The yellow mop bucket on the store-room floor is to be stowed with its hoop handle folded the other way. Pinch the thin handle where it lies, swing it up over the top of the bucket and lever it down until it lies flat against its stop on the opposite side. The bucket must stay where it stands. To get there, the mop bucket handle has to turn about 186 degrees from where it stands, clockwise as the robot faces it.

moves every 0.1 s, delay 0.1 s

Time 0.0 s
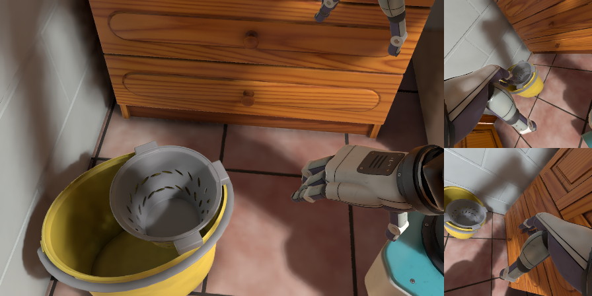C553 R547608381500600500422500563093t515490622i521603619m504605623r487605619l472601598e648570378 L540629323500600500578500437093t515510622i521397619m504395623r487394619l472399598e604539255

hold
Lm500501500
Li498500500m500515501r500508502l500502501
Li496500500m500539494r500536501l501519507
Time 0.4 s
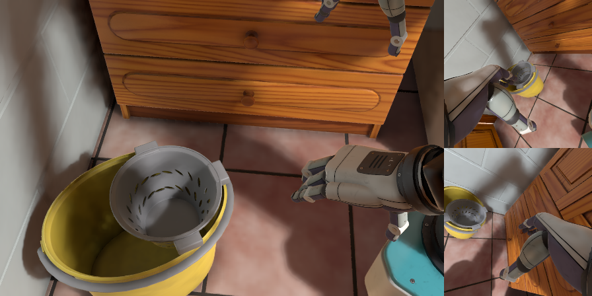C553 R547608381500600500422500563093t515490622i521603619m504605623r487605619l472601598e648570378 L540629323500600500578500437093t515510622i521397619m504396623r487395619l472399598e604539255

Li495500500m501557477r501558485l504543503
Lm502549466r503559464l509559481
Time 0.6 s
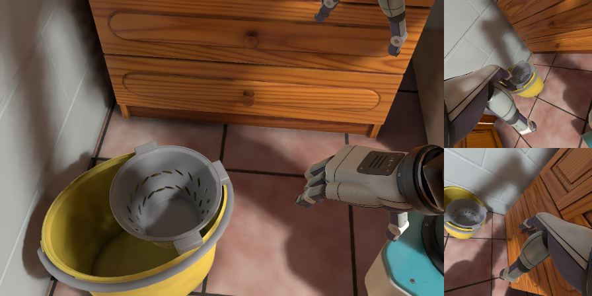C553 R547608381500600500422500563093t515490622i521603619m504605623r487605619l472601598e648570378 L540629323500600500578500437084t515510622i518397619m504424621r487419622l472411604e604539255

Lm502528471r504536463l509547467
Lm501510485r503514474
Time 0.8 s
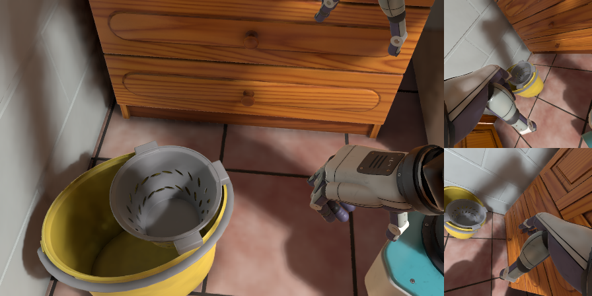C553 R547608381500600500422500563093t515490622i521603619m504605623r487605619l472601598e648570378 L540629323500600500578500437067t515510622i516397619m505458597r490461597l477454594e604539255

Lm501503494l503506489
Lm500501498r500501494l502501494
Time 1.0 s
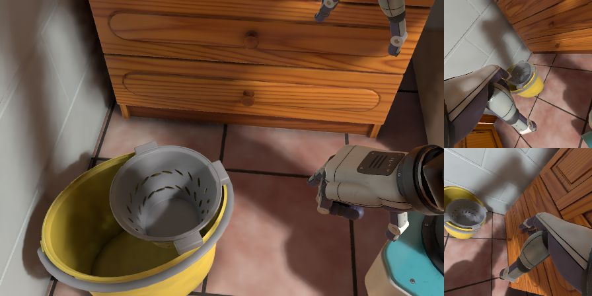C553 R547608381500600500422500563093t515490622i521603619m504605623r487605619l472601598e648570378 L540629323500600500578500437065t515510622i516397619m506463588r491468582l481467574e604539255

R502500501498503501500e502500504 L497501502502502504500t500496500i500503501
R506501501495507503500e506501510 L492504506506505509500t500492500i499506502
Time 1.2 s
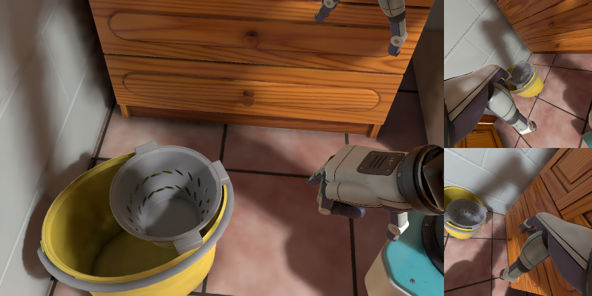C553 R547608381500600499423500564093t515490622i521603619m504605623r487605619l472601598e648570378 L539629323499600500577501437064t515510622i516397619m506464587r491468580l482467572e604539255

R508502502493509504500e508501514 L489505509509508512500t500490500i499509502
R508502502492509504500e508500514 L487505509509509514500t500490500i500510502
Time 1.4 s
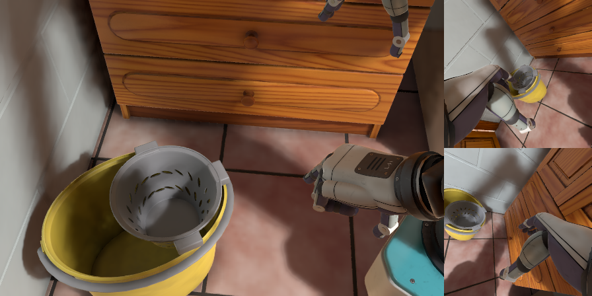C553 R548609381497600495427501568093t515490622i521603619m504605623r487605619l472601598e649570380 L537630325491599506574510433056t515504622i515401620m506464587r491468579l482467570e604539256

R508502502492509504500e508499515 L488505509509508514500t500490500i500509502
R508502502492510503500e508499515 L488505509509508513500t500489500i500505501
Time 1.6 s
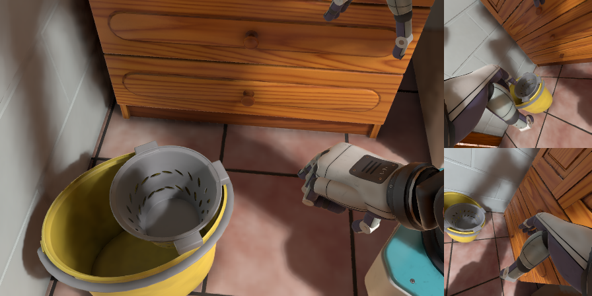C553 R550609382494599489432504573093t515490622i521603619m504605623r487605619l472601598e651570383 L534631328481597514567523430047t515498622i515408621m506464587r491468579l482467570e602540256

R508502502492510503500e509499509 L488505508509508513500t500490500i500505501
R508502501492509504500e511498506 L488505508509508513500t500493500i500507501
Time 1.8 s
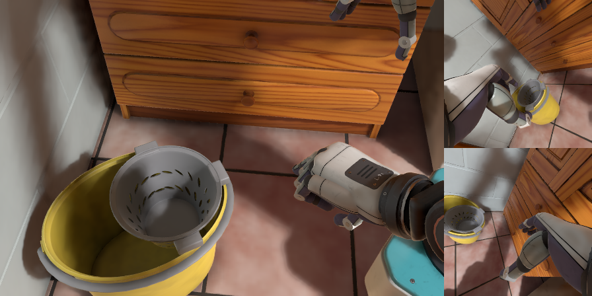C553 R551609382490598484438507578093t515490622i521603619m504605623r487605619l472601598e653570386 L531632330473594521560534428038t515491622i515411622m506464587r491468579l482467570e600542257

R509502501493509504500e511498509 L488505509509509513500t500494500i500509501
R508502502493510504500e510497508 L487504509509509513500i500511500
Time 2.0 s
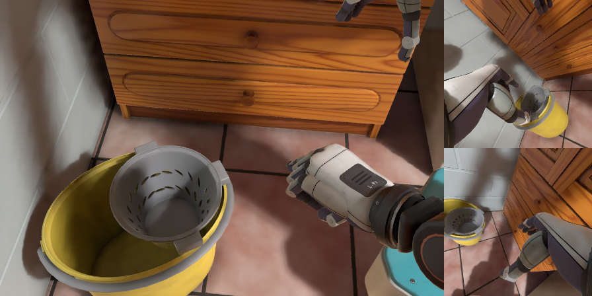C553 R553610382486597479443509581093t515490622i521603619m504605623r487605619l472601598e655570387 L528633332465589530552545427032t515487622i515416623m506464587r491468579l482467570e598545258

R508503502492510504500 L487504508509509513500t500496500i500510500
R511504504492509503500 L487503509509509513500t500495500i500508500
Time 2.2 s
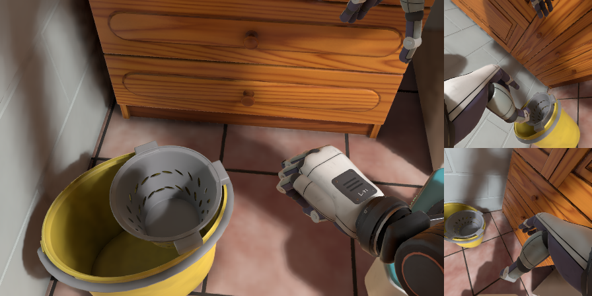C553 R554610382481595475449512585093t515490622i521603619m504605623r487605619l472601598e657569389 L524634334459583538542554427025t515484622i515423623m506464587r491468579l482467570e595548260

R511503503493509503500 L487503510509509513500t500494500i500508500
R509502501493510504500 L487504508509509512500t500493500
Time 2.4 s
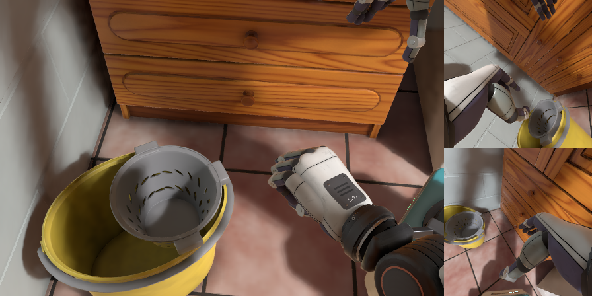C553 R556611383477593470455517588093t515490622i521603619m504605623r487605619l472601598e660568388 L521635337454576547530563428020t515481622i515428623m506464587r491468579l482467570e590552263

R508503501492510504500e514494485 L487504508509509512500t500493500i500506500
R508503501492510504500 L487503509508509513500t500496500
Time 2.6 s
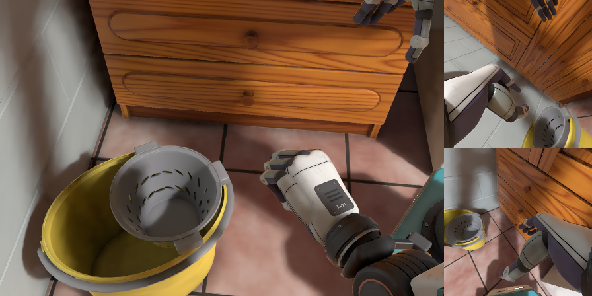C553 R558611383472590467461520590093t515490622i521603619m504605623r487605619l472601598e663567387 L518635339451568555519570431014t515477622i516432623m506464587r491468579l482467570e585555266

R508502501493509504500 L486502509508510513500t500496500
R508502501493509504500 L485502509508510513500t500496499i500505499r500501499
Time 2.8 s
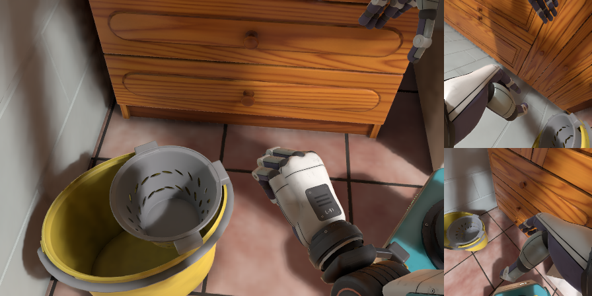C553 R560612383466587464467525591093t515490622i521603619m504605623r487605619l472601598e666566383 L515636341448559562507575435010t515474622i516434623m506464587r491468579l482467570e579559270

R509503501492510504500 L485502510508510512500t501486496i502515497m500501497r500501496l501501498
R509503501492510504500 L485501511508510512500t500498500i500499500m500500499r500500499l500500501
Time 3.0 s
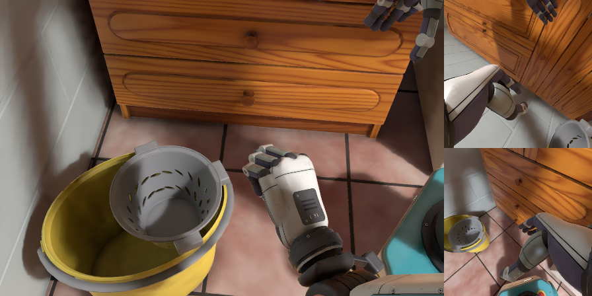C553 R561612383461584462472529592093t515490622i521603619m504605623r487605619l472601598e669564382 L512636343448549570495580440005t515471622i516438622m506464587r491468578l482467570e572562276

R506502501495507502500 L488500508505507509500t501491498i501504499m500500499r500500499l501500500
R503501501498503501500 L495500504502503504500t499505502i499492502m500499501r500500501l500500502
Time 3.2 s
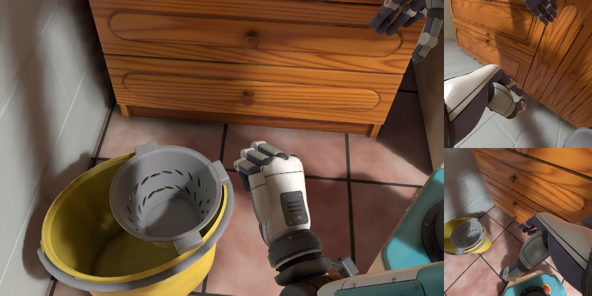C553 R563613383456581460478534592093t515490622i521603619m504605623r487605619l472601598e672563380 L509636346449541576483582445000t516466621i516441622m506464585r491469577l482468570e564565283

hold
Lm500500501
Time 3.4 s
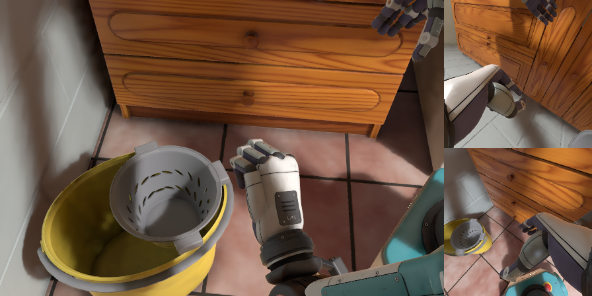C553 R563613383455580460479534592093t515490622i521603619m504605623r487605619l472601598e673562379 L508636346449539577481582446000t515466621i516439622m506464586r491469578l482468570e560566286

Lt500502500
R500501499 L500501499
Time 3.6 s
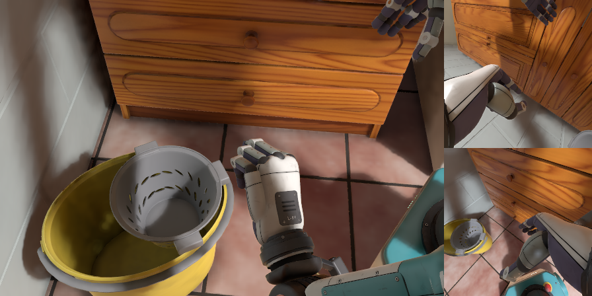C553 R563613383455580460479534592093t515490622i521603619m504605623r487605619l472601598e673562379 L508636346449539577481582446005t515470622i516436623m506464587r491469579l481468571e560566286

R500505499e499505501 L500505499e499504500
R500509500e499510502 L501510500e499509499
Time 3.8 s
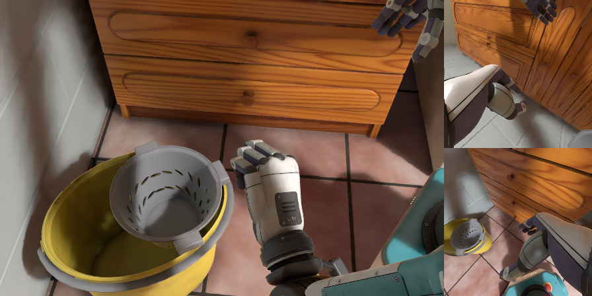C553 R563613383455580460479534592093t515490622i521603619m504605623r487605619l472601598e673562379 L508636346449539577481582446005t515470622i516435623m506464587r491469579l481468571e560566286

R500514500500500499500e499514501 L501514500e500514498
R500517500e499516500 L500517500e500517499
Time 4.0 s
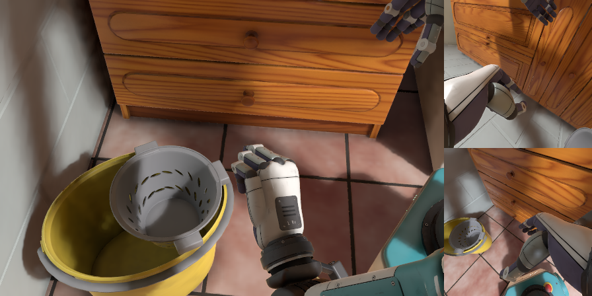C553 R563616383456580460479534592093t515490622i521603619m504605623r487605619l472601598e673564379 L509639346450539577481582446005t515470622i516435623m506464587r491469579l481468571e560568286

R501521500e500518500 L500521499500500499500e497520502
R501525500e500518500 L500525499e494522507
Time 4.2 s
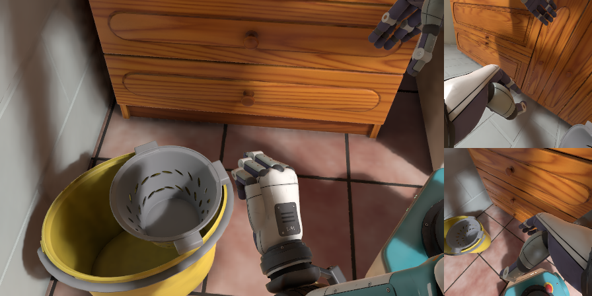C553 R563621383456580460480535592093t515490622i521603619m504605623r487605619l472601598e672568379 L509643346450539577481582446005t515470622i516435623m506464587r491469579l481468571e560572286

R501525499e500518500 L500525500e495521506
R500522500e499518500 L501523500e497521503
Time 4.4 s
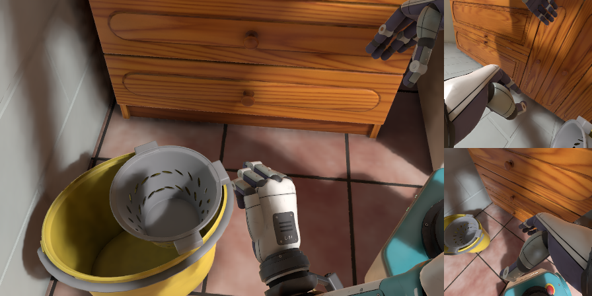C553 R564627383456580460480535592093t515490622i521603619m504605623r487605619l472601598e672571380 L509649346450540577482582446005t515470622i516435623m506464587r491469579l481468571e558577287

R500520500e499518500 L500521500e499520500
R500520500e499518500 L500520500e500520499
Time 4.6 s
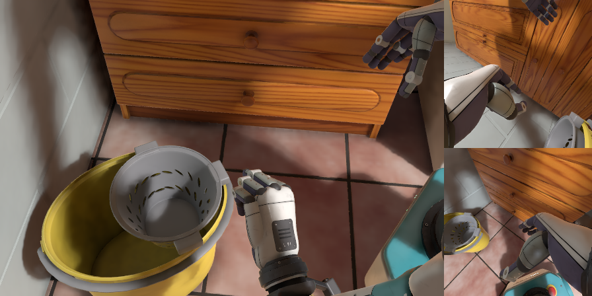C553 R563631383456580460479535592093t515490622i521603619m504605623r487605619l472601598e672575380 L509654346450540577482582446005t515470622i516435623m506464587r491469579l481468571e557582288

R500521500499500500500e499518500 L500520500e499520499
R500521500e499518500 L501521499e498520500
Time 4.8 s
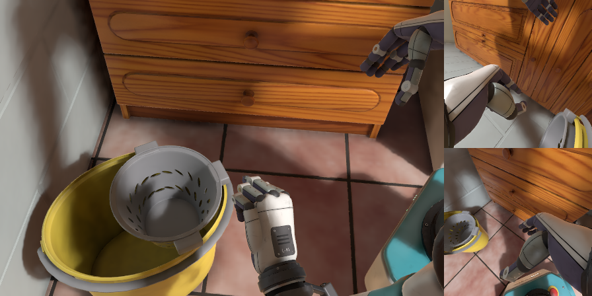C553 R563636383456580460480535591093t515490622i521603619m504605623r487605619l472601598e672579380 L509659346450540577482582446005t515470622i516435623m506464587r491469579l481468571e557586288

R500520499e500517500 L500520499e499519499
R500520499e500517500 L500520500e499520500
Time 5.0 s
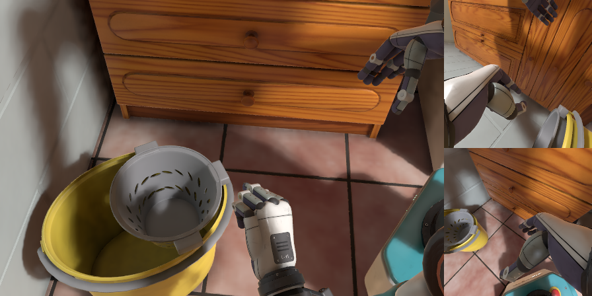C553 R563641383456580459480535591093t515490622i521603619m504605623r487605619l472601598e672583380 L509664346450540577482582446005t515470622i516435623m506464587r491469579l481468571e557591288

R500521500e499517500 L500522500e498520501
R500521500e499517500 L500522500e498521501
